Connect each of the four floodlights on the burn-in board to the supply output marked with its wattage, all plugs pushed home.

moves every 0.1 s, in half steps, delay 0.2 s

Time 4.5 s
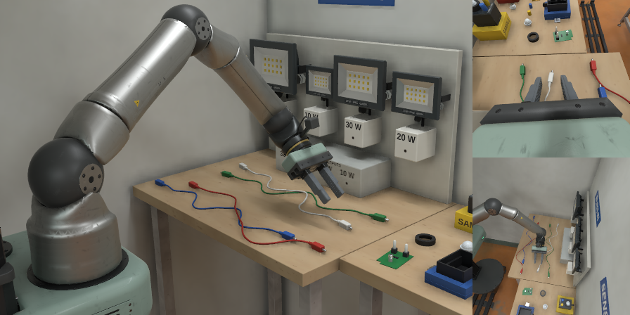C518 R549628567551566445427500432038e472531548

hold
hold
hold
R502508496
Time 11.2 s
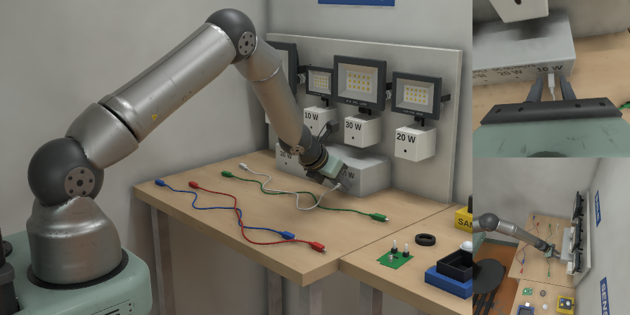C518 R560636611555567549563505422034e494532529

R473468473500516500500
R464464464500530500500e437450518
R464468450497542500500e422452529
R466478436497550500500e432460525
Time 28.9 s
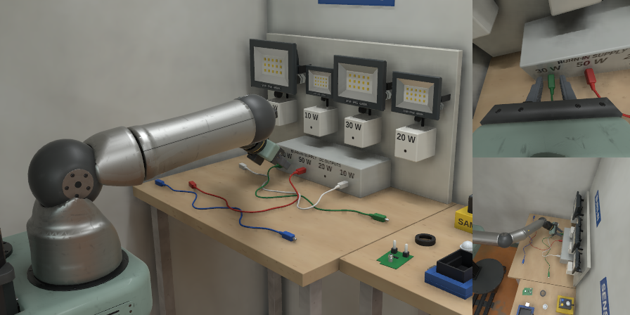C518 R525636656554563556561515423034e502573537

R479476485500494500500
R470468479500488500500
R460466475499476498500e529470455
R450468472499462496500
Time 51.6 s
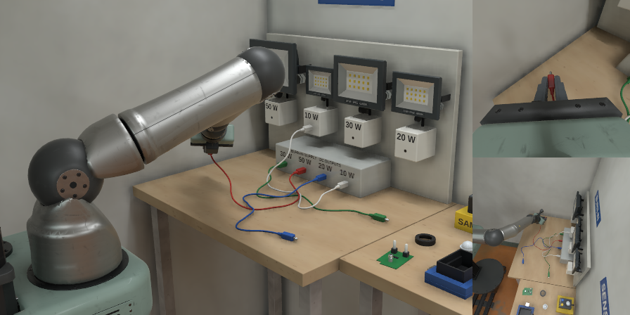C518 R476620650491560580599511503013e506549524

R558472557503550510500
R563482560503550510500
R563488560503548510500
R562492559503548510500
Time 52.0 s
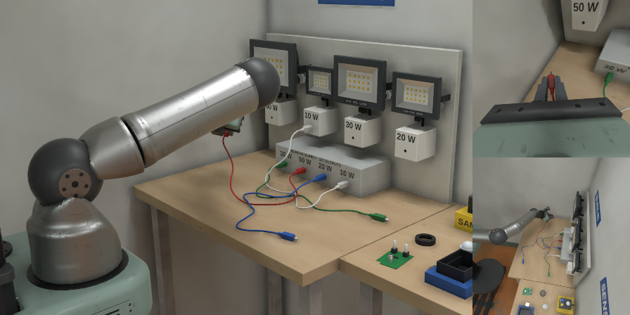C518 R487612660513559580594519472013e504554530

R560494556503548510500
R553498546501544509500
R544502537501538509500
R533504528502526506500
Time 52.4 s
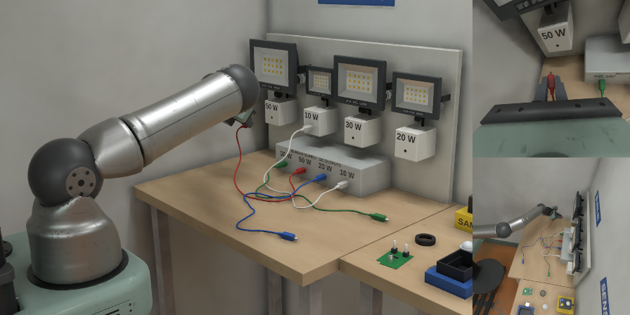C518 R503610674538560571573528437013e495559543

R520504518501514502500
R513500511502506499500
R506500505
hold
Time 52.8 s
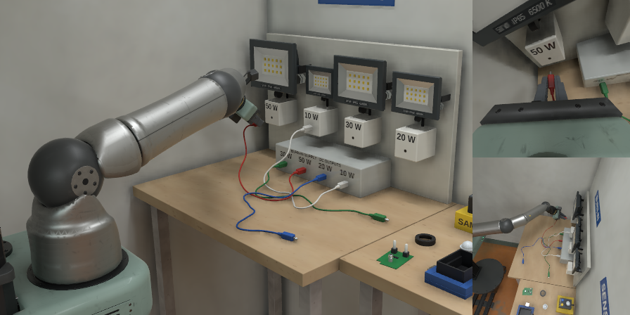C518 R510611679547561564559531426013e486563552

hold
R509494509e495512506
R518490514
R519494516
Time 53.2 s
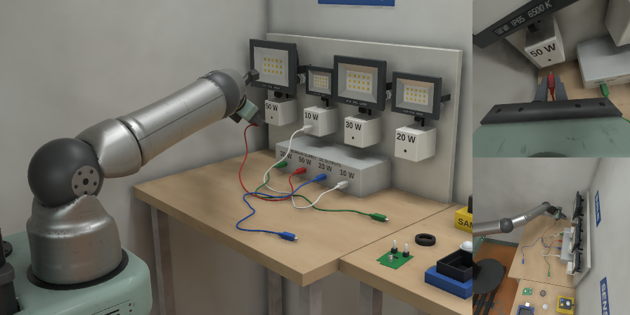C518 R510611679548561564559531426013e485564552

R519494516
R516498516
R515500511
R513500511
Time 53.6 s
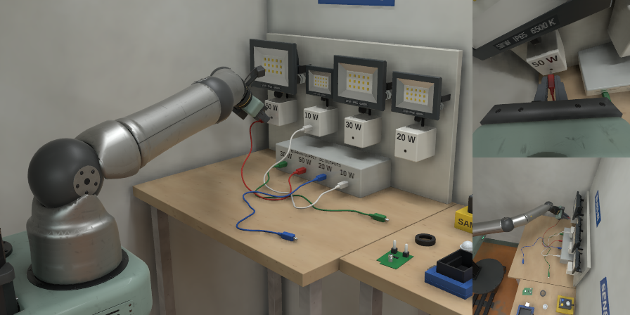C518 R515609683548561564559531426013e482567555

R516500516
R514500517
R514500517
R513502515
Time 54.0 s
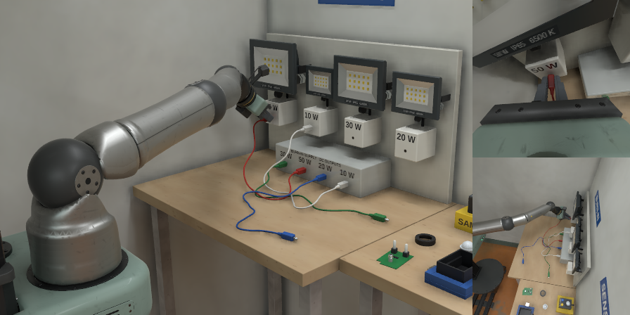C518 R517609685547562563559531425013e478569558

hold
hold
R513502515
R511502512
R503502508
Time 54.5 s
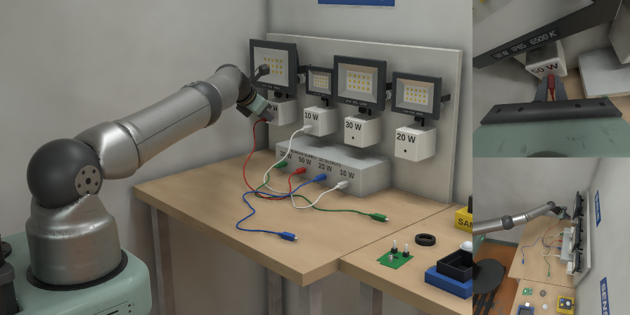C518 R517609685547563562559530425013e476570559

R500502503503500498521
hold
hold
hold
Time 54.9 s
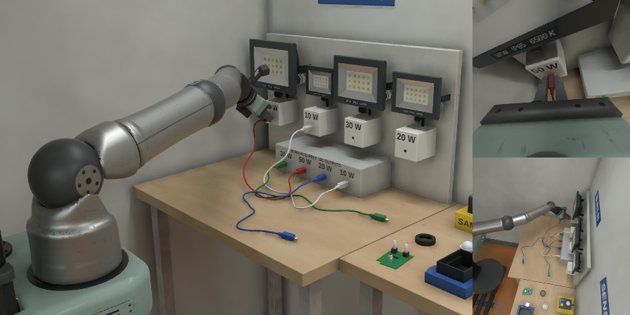C518 R517609685548562563559531425018e478569558

R498496497
R493492493
R484486484500502500500
R468480473500506500500
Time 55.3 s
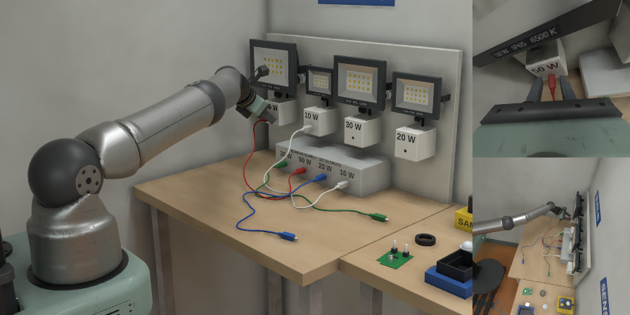C518 R517609685548561563559531426034e478569558

R458482459497514500500e524464478
R451490446493522500500
R469500436491528501500
R498506425493532500500
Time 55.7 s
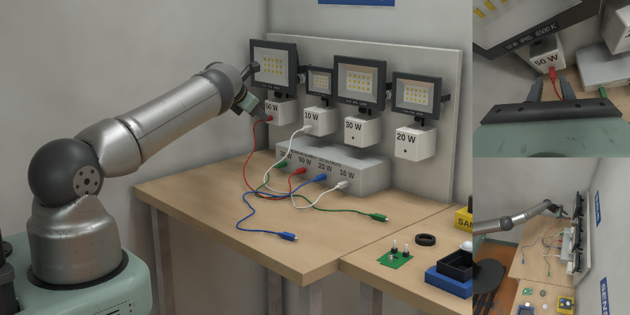C518 R512606680550561561557531423034e483562554

R530512419491534501500
R552516415491532501500e531490475
R564520412491532501500e537494469
R571520410491534501500e532494469
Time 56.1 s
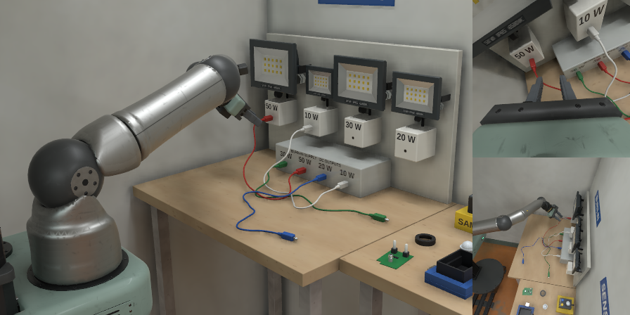C518 R509606663563564544536526410034e486555549

R566518410490534500500e529496472
R566518410490534500500e527498473
R568518409491534501500e528498470
R566518410491534501500e526500471
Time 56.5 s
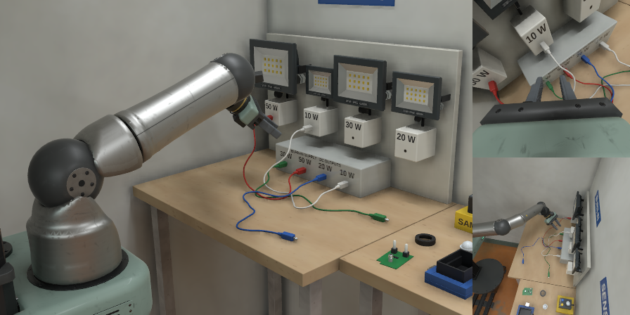C518 R523610643571567523513520403034e494554542

R566516410491534501500e525502472
R564518412491532501500e525504472
R564518412490532500500e523506474
R563520413490532500500e522512476
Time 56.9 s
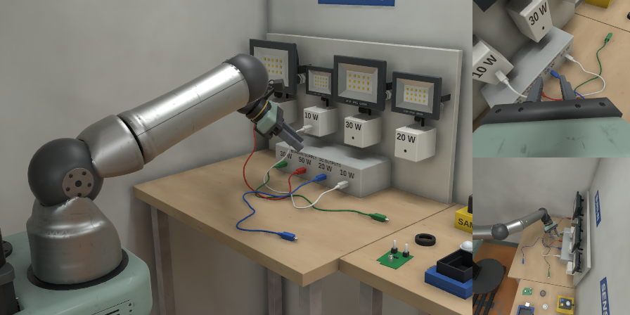C518 R537614623573568500487514402034e500553535

R561524414493532500500e522514479
R560528415493534500500e519518479
R558530416493532500500e520524483
R558534419490532500500e517530486
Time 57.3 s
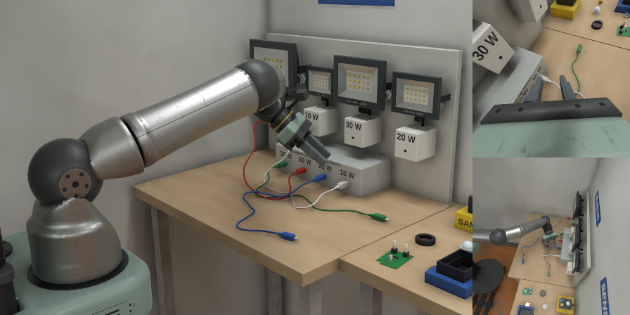C518 R551619604571568478464508407034e505555529

R556534420492532499500
R551534424493528500500
R543526437494522502500
R533518457496516501500
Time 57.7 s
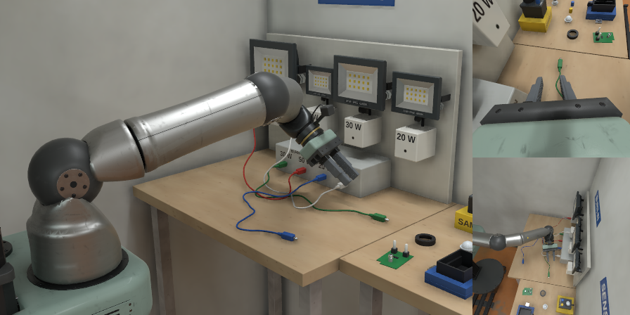C518 R562625587564566460444503417034e509561526

R520510476497508500500
R511502487
R505500494e505506494
hold
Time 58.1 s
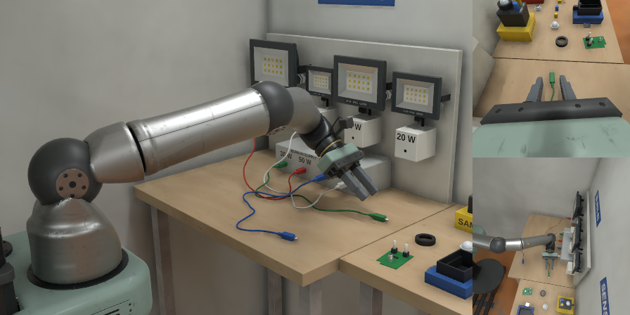C518 R571630575556564448432500426034e510565524

hold
hold
hold
R505514496500502500500
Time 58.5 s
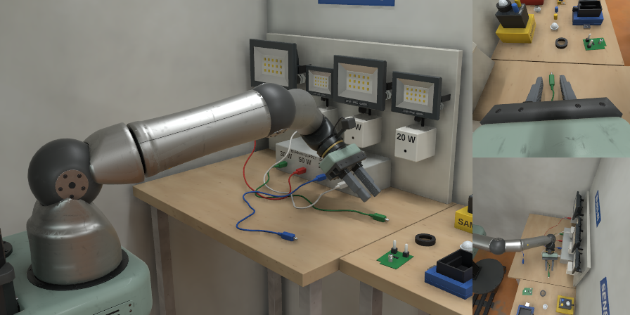C518 R571630574556564448432500426034e511565523

R511528492
R517544486502502499500
R518548484502502499500
R515536489
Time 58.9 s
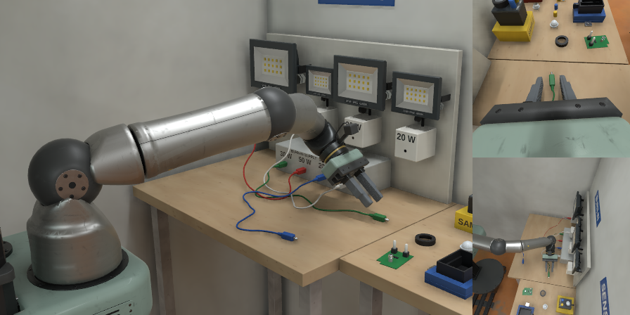C518 R573633573556564447432500427034e511567523

R505520496500502500500
R502506499
hold
hold
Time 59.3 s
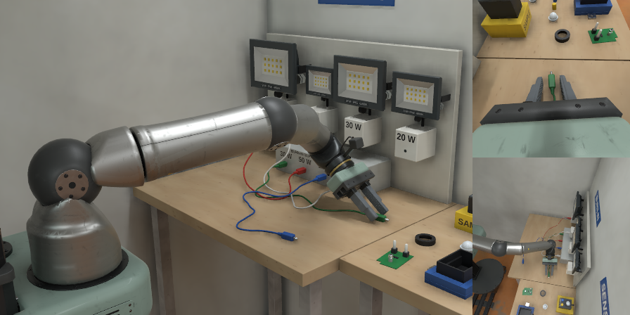C518 R575641571555564447430500428034e511572523

R500500500500500500466
hold
hold
hold
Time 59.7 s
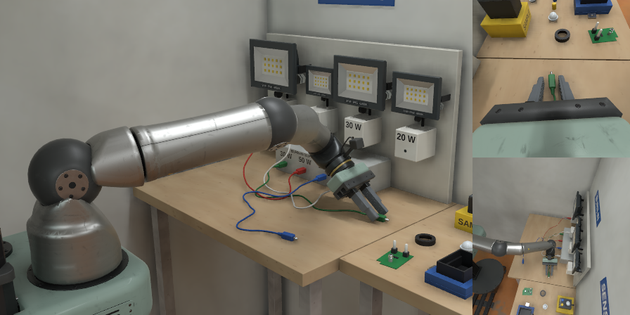C518 R575641571555564447430500428015e511572523

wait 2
R500494500500498500500
R498484501500496500500
R492466506500490500500e508474477
R483452514503480500500
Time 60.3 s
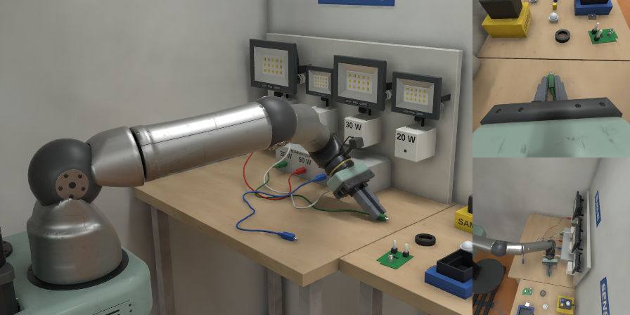C518 R575640571556564447431500428013e511571523

R474446522503466500500
R465444527503456500500
R461442528503452500500
R461442531503452500500e503436449
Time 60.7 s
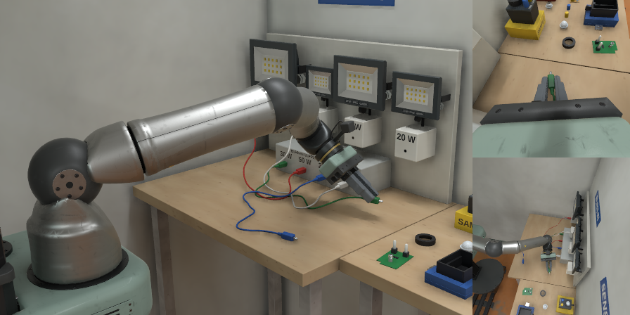C518 R571630575565565461447502415013e513562517

R460444534503452500500e501446450
R462450540503452500500
R469458552504450499500
R475470565506450501500
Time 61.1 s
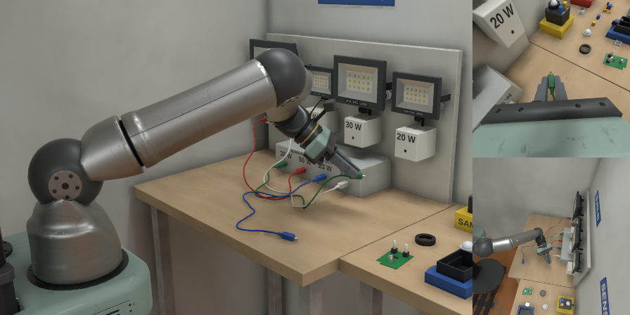C518 R562618582575565488482504402013e514547506

R481480576504450502500e502496489
R484484583503450500500e505508494
R488488583504450499500
R492492577504450499500
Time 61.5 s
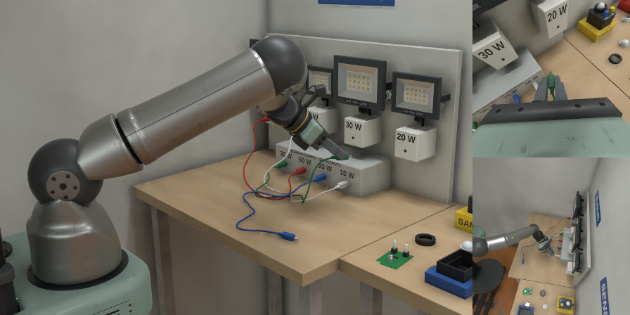C518 R557611597573566519520506402013e513542501

R501498566504454499500
R510502552504460499500
R515504534503472500500
R517504520503484500500
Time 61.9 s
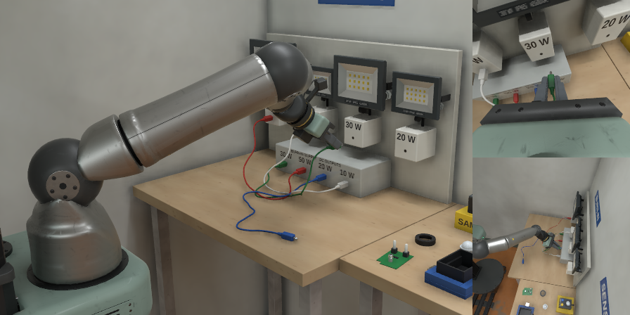C518 R556610613562564545553508415013e514544501

R514502512503492500500
R509502506
hold
hold
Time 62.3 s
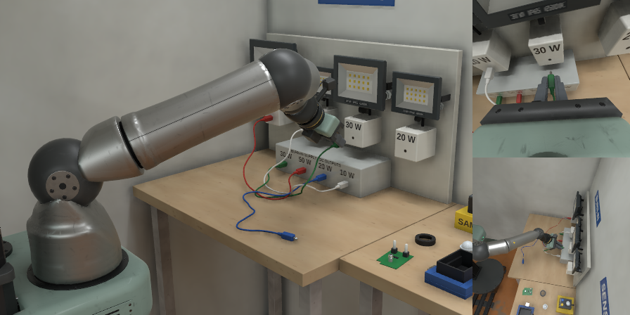C518 R559610617556564553562510422013e515547500

hold
R507496507
R515490514
R519492516
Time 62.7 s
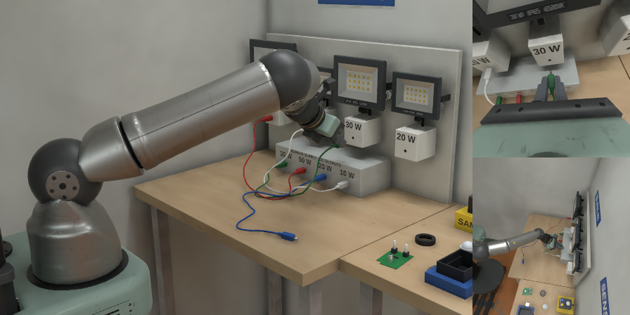C518 R559610617556564553562510422013e516547500

R519496513
R517500513e501514512
R514500512e501514512
R513500511e499510513
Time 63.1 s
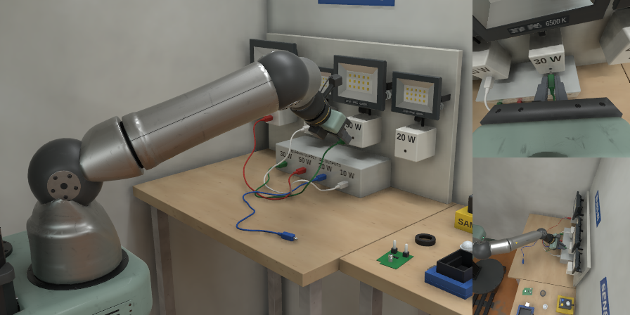C518 R563609621556564553562510422013e515548503

R514500512e499510513
R515500514
R518502514
R513502511
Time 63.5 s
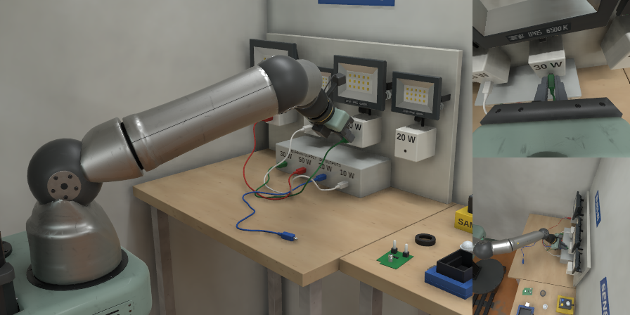C518 R566609623556564552562509422013e515550506

hold
hold
R506502505
R501502502500500497521
hold
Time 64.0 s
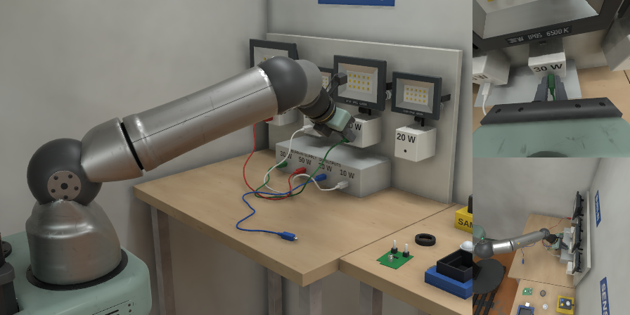C518 R566609623556565552562509422013e515551507

hold
R499500498
hold
R495494496
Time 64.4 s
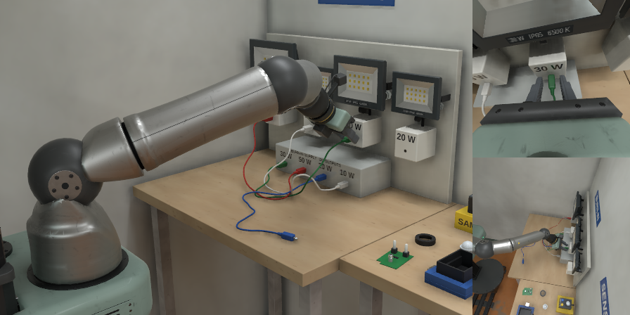C518 R566609623556564552562509422034e515551507

R489490491
R476482478500506500500
R463480465500514500500
R450486452498526501500e491464484
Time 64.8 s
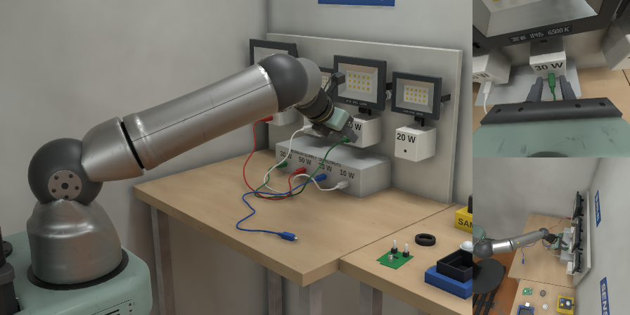C518 R565608622557564552562509422034e515549505

R444496439497538502500e486464495
R441506429496546501500e485468503
R440516420496548501500
R442524416496548501500
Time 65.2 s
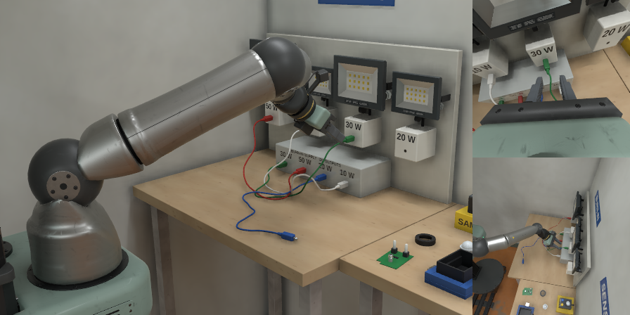C518 R555605612565565540546509412034e513541502

R443528411494550502500
R443530408495550504500e494496512
R445532409495550504500e498504511
R445534409494550502500e497506517
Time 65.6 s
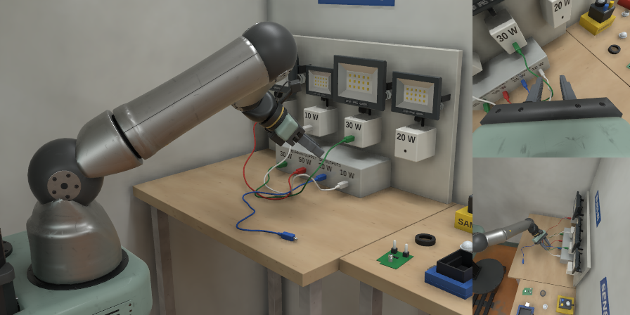C518 R542610594574566513512506401034e510535504

R441536412494548502500e500512517
R442542413496548501500e504522516
R446548418496548501500e498514524
R451552425494546502500e488500531
